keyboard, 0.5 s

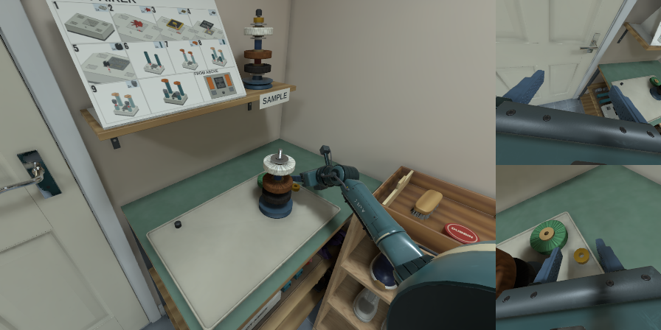R 202 472 669, -35 54 76, 91 0 42, 58. L -530 125 9, -24 48 85, 95 -5 30, 110. Base. Head -27 32. Camera 553, 0 53 85, 100 0 0

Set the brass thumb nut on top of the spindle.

R> a4 f10 w7
